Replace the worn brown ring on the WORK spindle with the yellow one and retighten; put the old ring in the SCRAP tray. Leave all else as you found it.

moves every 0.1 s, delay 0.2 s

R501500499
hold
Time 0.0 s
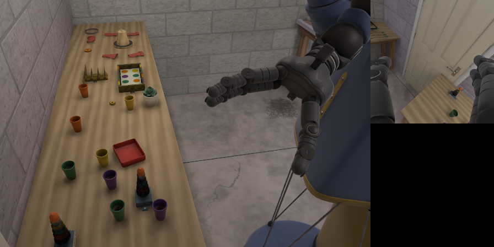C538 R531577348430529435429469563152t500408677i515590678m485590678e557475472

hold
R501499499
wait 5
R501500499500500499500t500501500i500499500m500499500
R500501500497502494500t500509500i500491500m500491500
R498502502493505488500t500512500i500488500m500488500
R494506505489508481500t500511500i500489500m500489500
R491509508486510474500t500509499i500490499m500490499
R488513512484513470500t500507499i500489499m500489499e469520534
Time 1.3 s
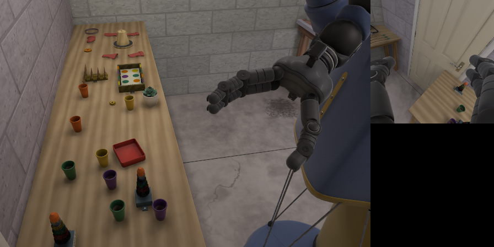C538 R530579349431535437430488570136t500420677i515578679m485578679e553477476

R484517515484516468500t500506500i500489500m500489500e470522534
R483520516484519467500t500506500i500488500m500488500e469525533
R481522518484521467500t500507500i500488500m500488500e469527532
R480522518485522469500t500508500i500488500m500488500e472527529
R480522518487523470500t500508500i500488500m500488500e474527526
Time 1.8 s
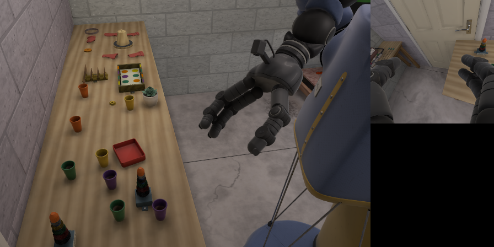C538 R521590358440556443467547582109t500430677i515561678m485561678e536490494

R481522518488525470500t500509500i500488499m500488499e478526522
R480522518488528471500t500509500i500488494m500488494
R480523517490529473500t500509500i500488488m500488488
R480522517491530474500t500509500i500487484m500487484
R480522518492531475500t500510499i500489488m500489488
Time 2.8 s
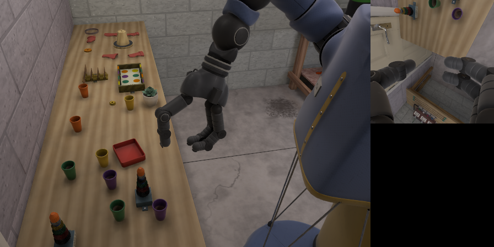C538 R498617380466589471590540515046t500461665i515529660m485529660e516515508

R480523519496537487500t500507498e488520503
R481523518494537489500t500498503i500496499m500496499e488521505
R481523518493537492500t500494501i500499500m500499500e488524510
R480523519492538494500t500502499e489525513
R480524519491538494500e497511512
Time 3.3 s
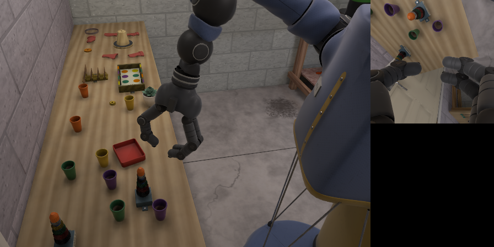C538 R486631391473595482584514448035t500467661i515525660m485525660e508527511

R481523518490537495500i500501500m500501500e500505512
R484521516490537495500e496513513
R485522515490538494500
R485521513492538493500
R487521511493538491500e491521502
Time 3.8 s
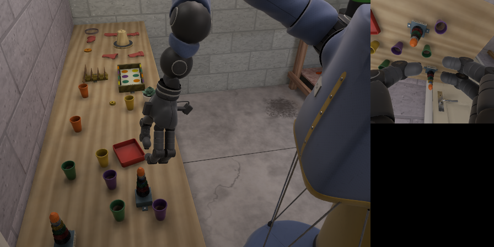C538 R476644401472595484528492404032t500471658i515526660m485526660e506535518

R489519509495538489500e497504494
R491518507497538488500e496504491
R493516506498539488500e494507489
R493515505498538489500e496502487
R494512504500536490500e495504487
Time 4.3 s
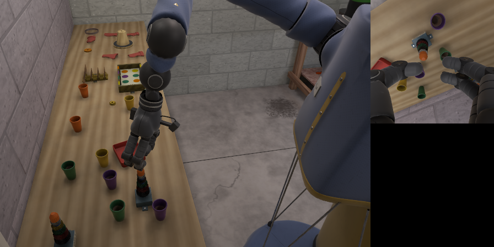C538 R470655407485599492454486412032t500472658i515526660m485526660e502541515

R496509503502532491500e493511487
R497506502502525492500e496504486
R498503500502517494500e500493485
R500499499502509497500
hold
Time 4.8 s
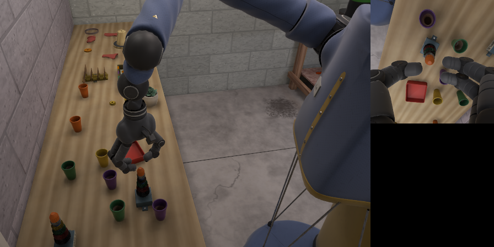C538 R467660409499600499415499448032t500472658i515526660m485526660e501540507

R501500499500500500500
hold
hold
hold
R502498498
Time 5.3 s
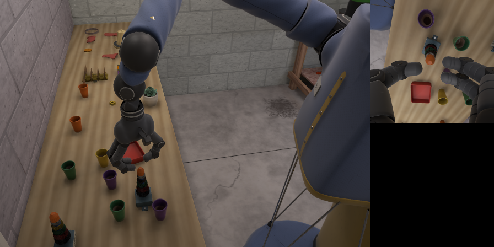C538 R467660409500600500413500450032t500472658i515526660m485526660e501540506

R502498497
hold
hold
hold
R502502500500504500500
R502506502500508500500t500504498i500497499m500497499
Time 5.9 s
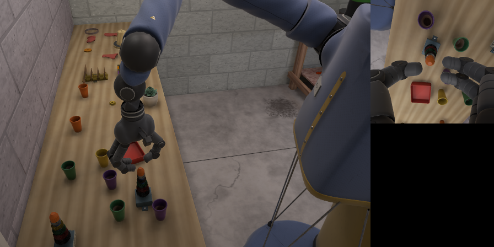C538 R468660409500600500413500450032t500472658i515526660m485526660e501540506

R503511503500513500500t500503500i500497500m500497500e497510504
R503516503500517500500t500504499i500497499m500497499
R502517501500516500500t500509496i500492497m500492497
R501516500500513500500t500500501i500499500m500499500
R501512500500509501500t500505499i500495499m500495499
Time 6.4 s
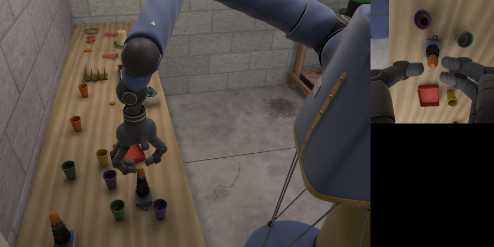C538 R469666410500600500404500470025t500475658i515523659m485523659e499546508

R501506499500505501500t500497503i500503502m500503502
R501502499500502500500
hold
hold
Rt500505500i500496500m500496500
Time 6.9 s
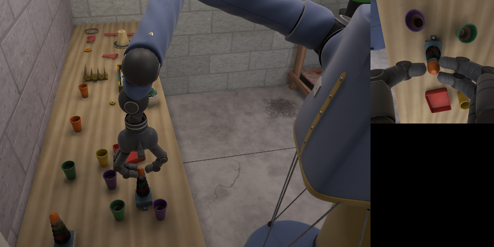C538 R469671410500600500402500482022t500477658i515522659m485522659e498550508

Rt500506500
hold
Rt500501500i500496500m500496500
Rt500498500i500496501m500496501
Ri500496501m500496501
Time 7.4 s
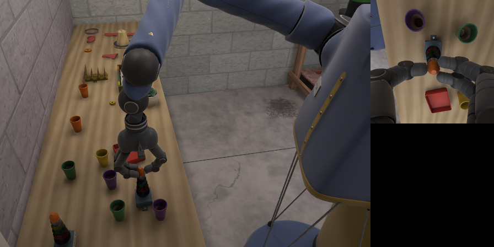C538 R469671410500600500402500482014t500481659i515518660m485518660e498550508

Ri500495500m500501500
Ri500495500
Rt500504498i500497498m500497498
Rt500511494i500493495m500490496
Rt500516491i500488492m500485493
Rt500516491i500486492m500485493
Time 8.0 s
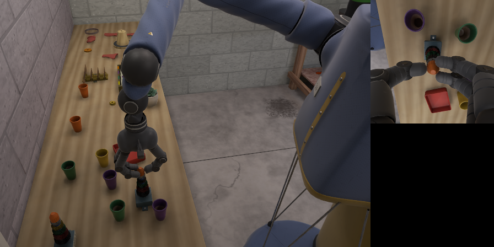C538 R469671410500600500402500482012t500480658i515514661m485516660e498550508

Rt500516491i500485491m500484492
hold
hold
R501500499500479500500e502493497
R501500500500458500500
R501499500501451500500
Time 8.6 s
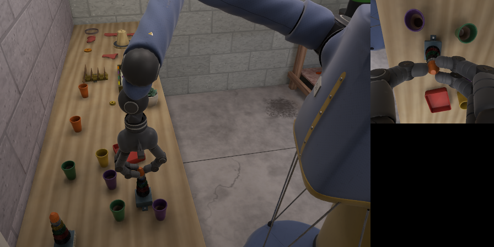C538 R469671410500600500405500470010t500482658i515514661m485516660e498548508

R501500499501451499500e504485491
R500500499501450499500
R500500499500450500500e506484491
R500500499500450500500
R500500499501450500500e506484489
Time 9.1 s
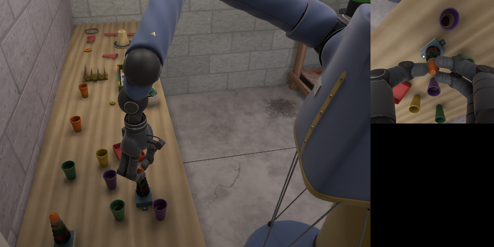C538 R468671411500600500468500405010t500482658i515514661m485516660e501539504

R500500499501451499500
R500500498501451499500e506484487
R500500498500450500500
R501500498500450500500e508483485
R501500498501450500500
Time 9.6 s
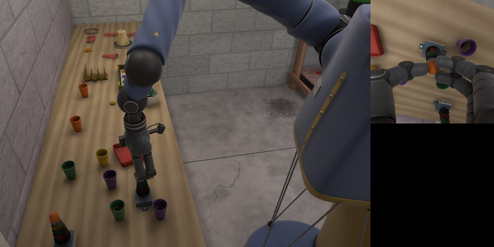C538 R468671411500600500558500419010t500482658i515514661m485516660e505529498

R501500498501450500500e508484482
R501500498501451500500
R501500498501451500500e508485481
R501500498500450500500
R502501498500450500500e509485480
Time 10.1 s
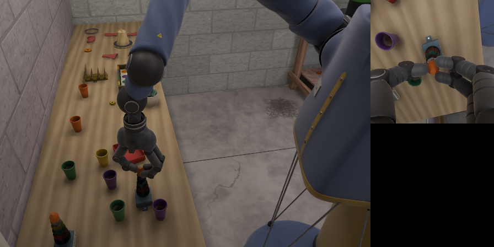C538 R468671410500600500600500499010t500482658i515514661m485516660e511519490

R502501498501449500500
R502501498501448500500
R502501498501448500500e511487476
R503501498500448500500
R503501498500448500500e512488475
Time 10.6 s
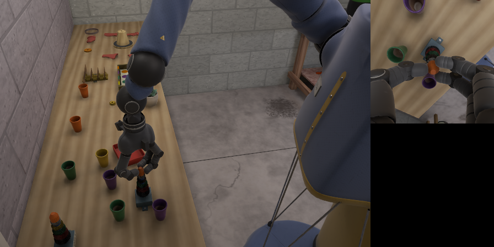C538 R468671410500600500557500582010t500482658i515514661m485516660e517510479

R503501499500448500500t500516491m500483490
R503501499501448500500
R503501499501448500500e512491473
R503501500500448500500
R503501500500449500500
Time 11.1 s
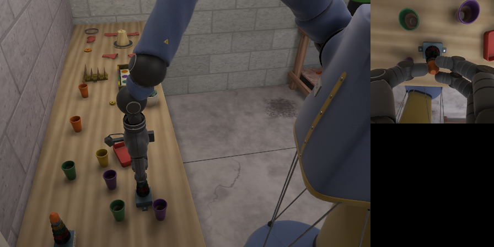C538 R468671410500600500462500593010t500482658i515514661m485516660e525503465

R502501500500452500500e504499489
R502501500500456500500e498503498
R502501501500463499500t500509495i500491495m500489494e494505507
R502501501500476499500t500502499i500498499m500498499e492506510
R502501500500495500500t500499500i500501500m500501500e486510520
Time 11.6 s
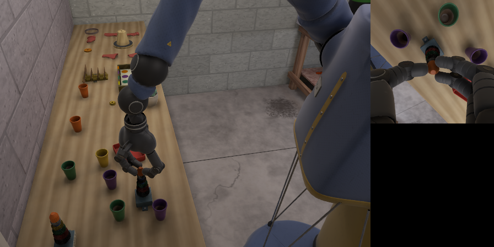C538 R468670410500600500405500531010t500482658i515514661m485516660e528501461

R502501499500521500500t500497500i500503500m500503500e472523544
R501501499500540500500t500496500i500504500m500504500e465534556
R500500500500549501500
R501499499500552501500t500499500i500503500
R502498498500551501500i500502500
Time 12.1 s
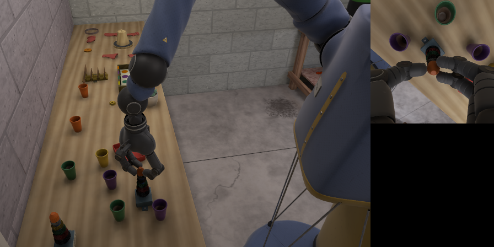C538 R468671410500600500426500568018t500478658i515517661m485520660e516511480

R501499498500551500500i500503500
R500500499500551500500i500502500
R499500499500551500500t500500501e488519515
R500499499500551501500
R500498499500551501500
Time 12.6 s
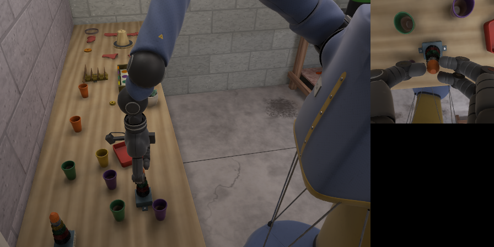C538 R468671410500600500515500599020t500478658i515521661m485520660e509521491

R500499499500551500500e490521513
R500499499500551500500
R501499499500550500500
R501499499500549500500e491519510
R501500500501548500500
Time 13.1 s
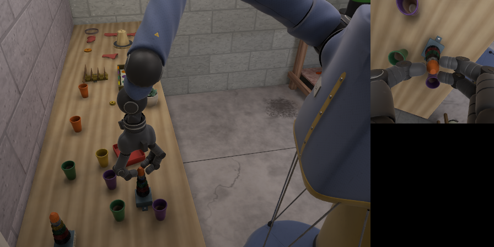C538 R468671410500600499590500544020t500478659i515521661m485520660e504532500

R501499500501549500500
R501500499500549501500e492520509
R501500499500548501500
R501499499500546500500e497509503
R501499500500544500500
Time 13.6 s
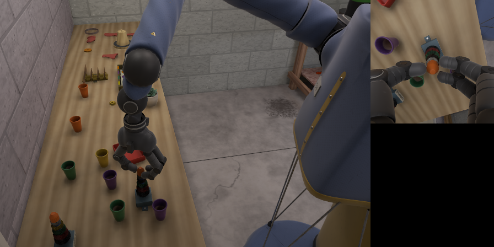C538 R468671410500600500589500455020t500478659i515521661m485520660e500541505

R502499499500543500500e496512504
R502500499500547500500
R501499499500548500500
R501499499500549500500e494519505
R501499499500548501500
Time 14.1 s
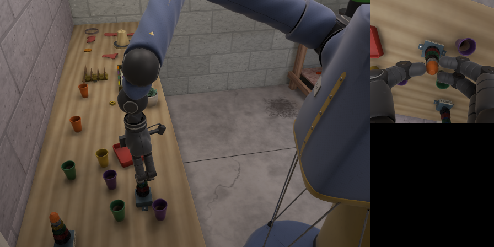C538 R468671411500600500522500402020t500478659i515521661m485520660e498548508

R502499499500548501500
R501499499500548500500e496515503
R501499499500549500500
R502499498500549500500
R502499498500549500500e496516502
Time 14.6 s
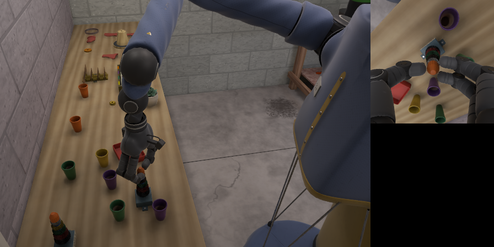C538 R468671411500600500435500424020t500478659i515521661m485520660e496556510

R501500498500545500500t500505500i500494500m500495500
R501499498500531500500e500498498
R501499499500516500500t500505500m500495500e503486495
R501498499500506501500t500499500i500494500m500495500
Rt500499499i500499499m500499499
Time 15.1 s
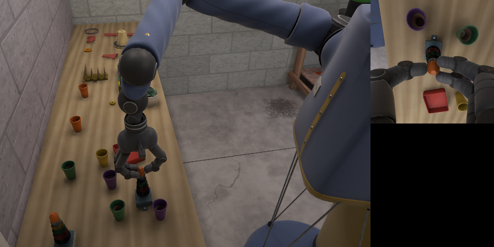C538 R469671410500600500402500481012t500481659i515516661m485517661e496557510

R500500499500500500500t500506495i500494496m500493496
R501500499t500514492i500490493m500489493
hold
Rt500511494i500491495m500490495
R501498499500487500500t500509495m500491495
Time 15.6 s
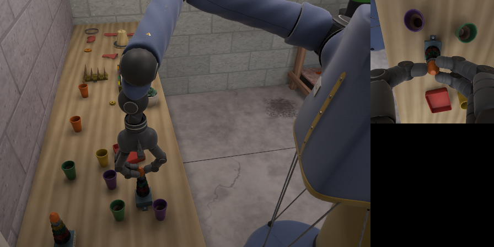C538 R469671410500600500401500483010t500482658i515514660m485516660e496557510

R501498499501468500500i500492495e502490496
R501499499501456499500
R501499499501453499500t500510495i500491495m500490495e503487495
R500498499500452499500e504485494
R500499499500452500500
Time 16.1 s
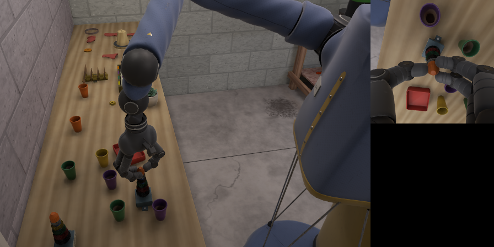C538 R469671411500600500428500431010t500482658i515514660m485516660e497552509

R500499499500452500500e505484495
R500499499501451499500
R500499499501451500500
R500499498501451500500e505484491
R500499498501451500500
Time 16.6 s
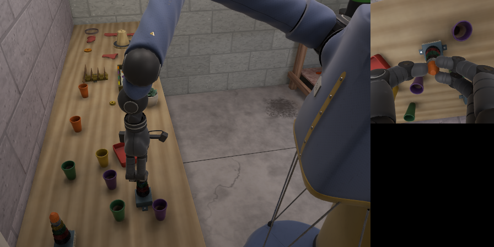C538 R468671411500600500512500401010t500482658i515514660m485516660e500543506

R500499498501451500500t500509496i500492496e506483488
R501499498500451499500
R501499498501450499500e506484487
R501499498501450500500
R501499497500450500500e508482486
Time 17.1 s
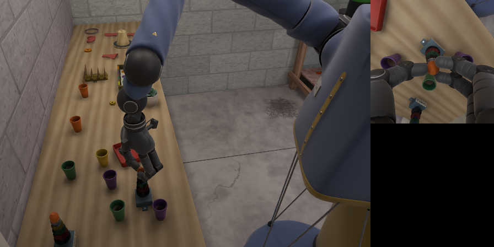C538 R468671411501600500587499451010t500482658i515514660m485516660e504533500

R501499498500451500500
R502499498500451501500
R502500498500450500500e508484484
R502500498501450500500
R502500498501450500500
